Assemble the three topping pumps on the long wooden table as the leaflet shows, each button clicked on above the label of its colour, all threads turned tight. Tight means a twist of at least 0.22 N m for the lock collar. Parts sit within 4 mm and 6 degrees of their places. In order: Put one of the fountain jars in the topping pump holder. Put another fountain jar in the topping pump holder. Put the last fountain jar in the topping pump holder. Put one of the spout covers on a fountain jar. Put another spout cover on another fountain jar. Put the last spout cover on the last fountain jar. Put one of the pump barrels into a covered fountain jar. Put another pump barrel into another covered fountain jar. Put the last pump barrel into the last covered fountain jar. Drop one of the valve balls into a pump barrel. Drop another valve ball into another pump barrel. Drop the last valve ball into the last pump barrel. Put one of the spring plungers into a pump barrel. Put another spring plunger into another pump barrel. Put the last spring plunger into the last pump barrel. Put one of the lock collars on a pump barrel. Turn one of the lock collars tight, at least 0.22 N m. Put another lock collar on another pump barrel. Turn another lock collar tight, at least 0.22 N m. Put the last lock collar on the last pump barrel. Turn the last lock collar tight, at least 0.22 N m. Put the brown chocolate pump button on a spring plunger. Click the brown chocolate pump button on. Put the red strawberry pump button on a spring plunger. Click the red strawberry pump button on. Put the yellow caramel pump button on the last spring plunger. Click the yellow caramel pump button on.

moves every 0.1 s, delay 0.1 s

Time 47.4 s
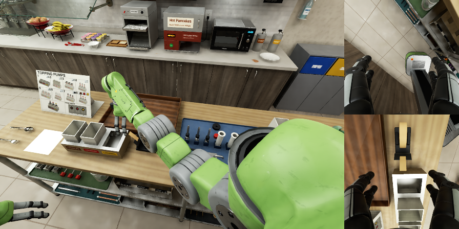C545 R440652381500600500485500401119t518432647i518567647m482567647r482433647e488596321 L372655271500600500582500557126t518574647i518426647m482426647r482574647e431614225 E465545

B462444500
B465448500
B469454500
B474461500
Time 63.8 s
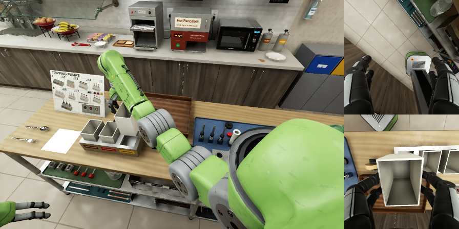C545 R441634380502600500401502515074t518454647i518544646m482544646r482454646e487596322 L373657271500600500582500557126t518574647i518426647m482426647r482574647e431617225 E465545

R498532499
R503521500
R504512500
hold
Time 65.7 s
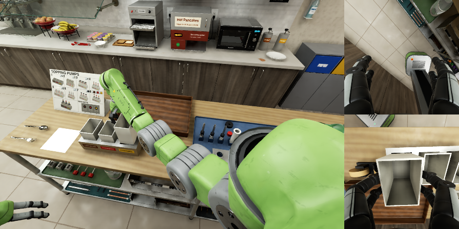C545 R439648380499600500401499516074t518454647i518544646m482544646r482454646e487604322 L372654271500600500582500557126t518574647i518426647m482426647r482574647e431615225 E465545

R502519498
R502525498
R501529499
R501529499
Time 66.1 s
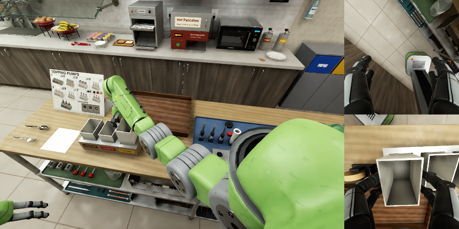C545 R439658380499600499401499516074t518454647i518544646m482544646r482454646e488608321 L372654271500600500582500557126t518574647i518426647m482426647r482574647e431615225 E465545

R502524499
R502517499
R502510499
R501506498
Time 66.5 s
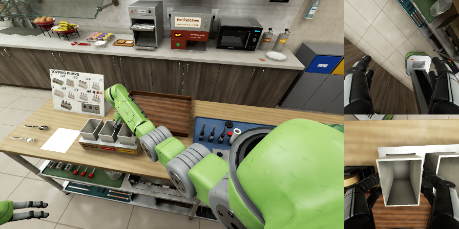C545 R439667380499600499401499516074t518454647i518544646m482544646r482454646e489610320 L372654271500600500582500557126t518574647i518426647m482426647r482574647e431615225 E465545

hold
hold
R502499499
hold
hold
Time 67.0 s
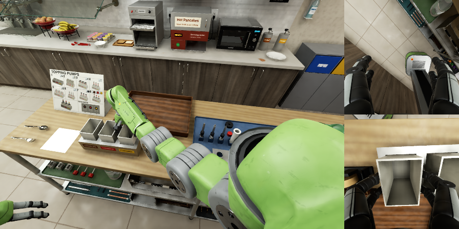C545 R439668380499600500401499516075t518453647i518544647m482545647r482454647e489610320 L372654271500600500582500557126t518574647i518426647m482426647r482574647e431615225 E465545

Rt500514499i500475496m500475496r500528496
Rt500505500i500491500m500491500r500510500
Rt500499500i500501500m500501500r500499500
Rt500499500i500501500m500501500r500499500
Rt500498500i500501500m500501500r500498500
Rt500498500i500502500m500502500r500498500
Rt500495500i500506500m500506500r500495500
Rt500497500i500507500m500506500r500496500
Ri500504500m500504500
hold
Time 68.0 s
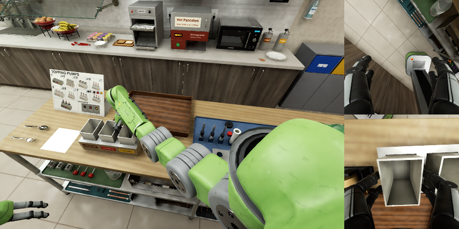C545 R439668380499600499401499516088t518448647i518552647m482552647r482448647e489610320 L372654271500600500582500557126t518574647i518426647m482426647r482574647e431615225 E465545

R501497499
R501489499
R501479499
R501471499
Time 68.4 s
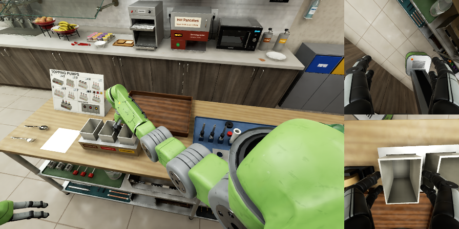C545 R439664380499600500401499516088t518448647i518552647m482552647r482448647e488610320 L372654271500600500582500557126t518574647i518426647m482426647r482574647e431615225 E465545

R502469498
R502473499
R502481499
R501487499
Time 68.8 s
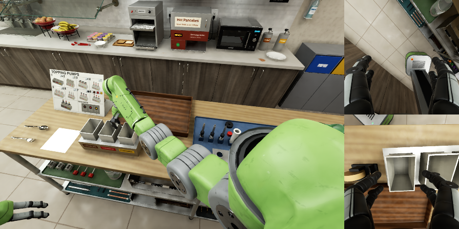C545 R439653380499600500401499516088t518448647i518552647m482552647r482448646e488606321 L372654271500600500582500557126t518574647i518426647m482426647r482574647e431615225 E465545

R501492499
hold
R502498499
hold
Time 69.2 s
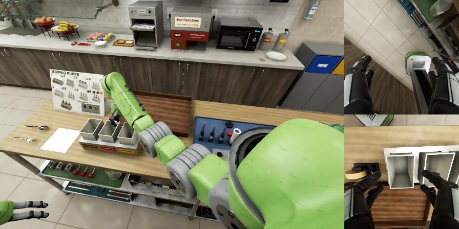C545 R439651380499600499401499516088t518448647i518552647m482552647r482448646e487605321 L372654271500600500582500557126t518574647i518426647m482426647r482574647e431615225 E465545

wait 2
B503502500
B510508500
B520517500
B530525500
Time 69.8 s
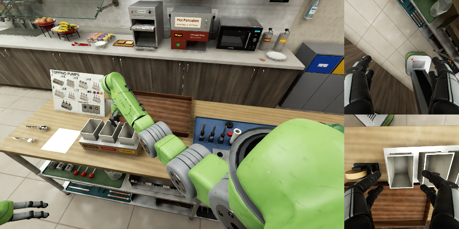C545 R438651380498600500401498516088t518448647i518552647m482552647r482448646e483605323 L371654271499600500582501557126t518574647i518426647m482426647r482574647e426615226 E465545

B539532500
B545536500
B547539500
B547539501
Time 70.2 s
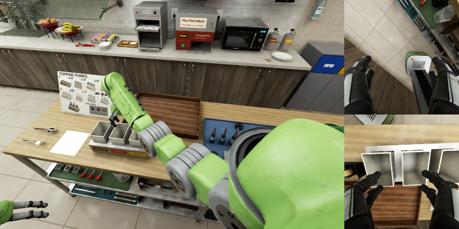C545 R438652380499600499401499516088t518448647i518552647m482552647r482448646e484605323 L372655271500600500582500557126t518574647i518426647m482426647r482574647e427615226 E465545

B545537500
B539531500
B531525500
B521518500
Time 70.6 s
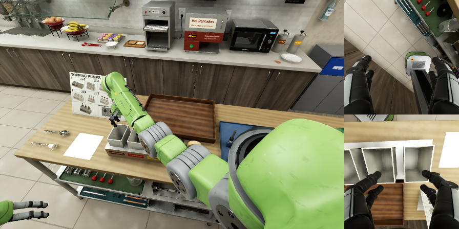C545 R440652380499600499401499516088t518448647i518552647m482552647r482448646e488606321 L373655270500600500582500557126t518574647i518426647m482426647r482574647e431615225 E465545

B510509500
hold
hold
hold
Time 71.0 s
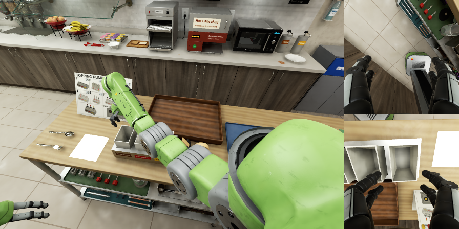C545 R440652380499600499401499516088t518448647i518552647m482552647r482448647e490606321 L374655270500600500582500557126t518574647i518426647m482426647r482574647e433615224 E465545

hold
hold
hold
R499500499
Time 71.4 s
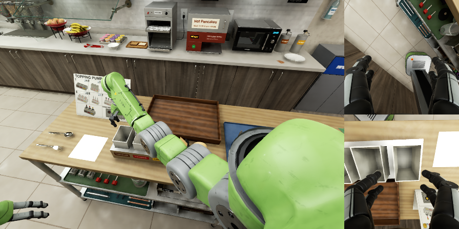C545 R439651380499600499401499516088t518448647i518552647m482552647r482448646e487605322 L372654271500600500582500557126t518574647i518426647m482426647r482574647e430615225 E465545

hold
hold
hold
R516499496500503500500t500507500i500496500m500496500r500505500
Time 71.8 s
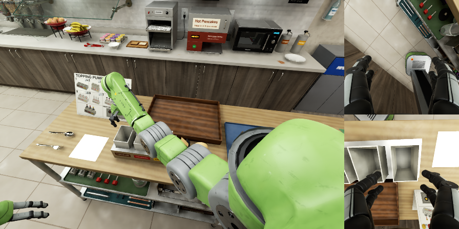C545 R439651380499600500401499516088t518448647i518552647m482552647r482448646e488605321 L372654271500600500582500557126t518574647i518426647m482426647r482574647e431615225 E465545

R530499494500507500500t500512500i500490500m500490500r500510500
R547500491500511500500t500512500i500488500m500488500r500512500
R558500489500514499500i500488500m500488500r500512500
R565500487499515499500i500488500m500488500r500512500
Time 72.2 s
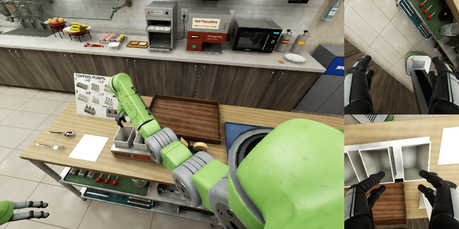C545 R452651377498600500404498527067t518460647i518542647m482543647r482458646e498615316 L372655271500600500582500557126t518574647i518426647m482426647r482574647e431615225 E465545

R567499487499516499500t500503500i500490500m500490500r500510500
R568499488499518499500t500504500i500495500m500495500r500505500
R568500491499519499500t500505500i500496500m500496500r500504500
R568500496499520499500t500505500i500498500r500502500
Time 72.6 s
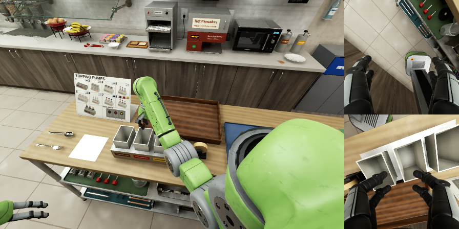C545 R479651373498600501413498549053t518464647i518532647m482533647r482468647e513618307 L372654271500600500582500557126t518574647i518426647m482426647r482574647e430615225 E465545

R568500499499522498500t500501500m500499500r500501500
R567500502499524498500t500506498i500491498m500491498r500509498
R568500503499525499500t500503500i500499500m500499500r500501500
R569500504499526499500t500505499i500495499m500495499r500505499
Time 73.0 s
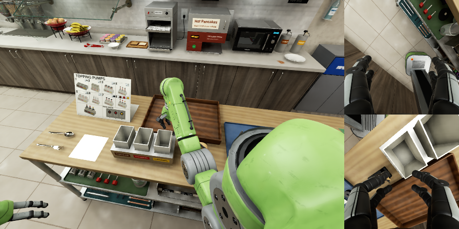C545 R506651373499600500432499573042t518469646i518527646m482527646r482473646e525617303 L372654271500600500582500557126t518574647i518426647m482426647r482574647e430615226 E465545

R569500504500526499500t500499501i500504501m500504501r500496501
R568499502500527499500
R567499500500527499500
R567499496500526499500
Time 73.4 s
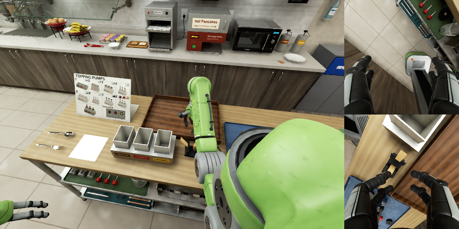C545 R533651374499600500464499593044t518470647i518529647m482530647r482471646e535617303 L372654271500600500582500557126t518574647i518426647m482426647r482574647e430615225 E465545

R567500493500526499500
R566500488500527499500
R565499485500527499500
R564499480500526499500
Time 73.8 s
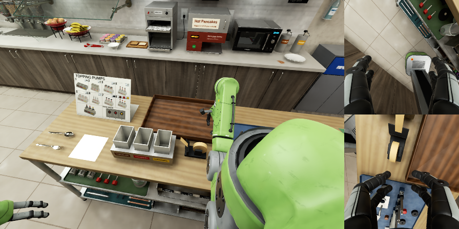C545 R561651371499600500501500600045t518469647i518530647m482530647r482470647e544617301 L372654271500600500582500557126t518574647i518426647m482426647r482574647e430615225 E465545

R563499477500526499500
R561499473500526499500
R561499471500526499500
R559499470500526499500
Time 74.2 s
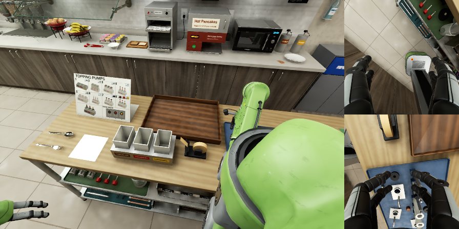C545 R586651362500600500537500593045t518469647i518530647m482530647r482470647e553617298 L372654271500600500582500557126t518574647i518426647m482426647r482574647e430615226 E465545

R559500470500526499500
R558505470500524500500
R554513472500522500500
R540529479500517499500
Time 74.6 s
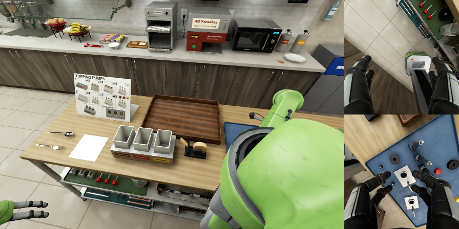C545 R610653350499600501567500574045t518469647i518530647m482530647r482470647e564619297 L372654271500600500582500557126t518574647i518426647m482426647r482574647e430615226 E465545

R523542487500510499500
R508542494
R501532498500501499500
R498520499
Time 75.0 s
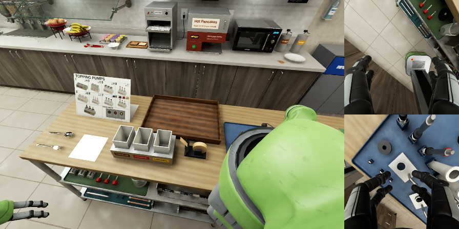C545 R619668346499600500576501564045t518469647i518530647m482530647r482470647e566630295 L372654271500600500582500557126t518574647i518426647m482426647r482574647e429615226 E465545

R498511499
R499504499
hold
hold
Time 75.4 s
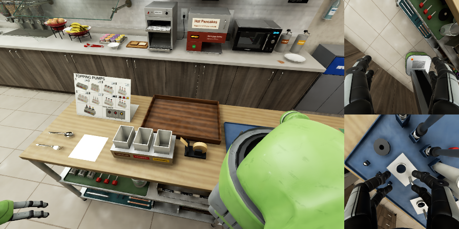C545 R619673346500600500577500564045t518469647i518530647m482530647r482470647e565632295 L372654271500600500582500557126t518574647i518426647m482426647r482574647e430615226 E465545

hold
hold
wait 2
R499499498
R498499498
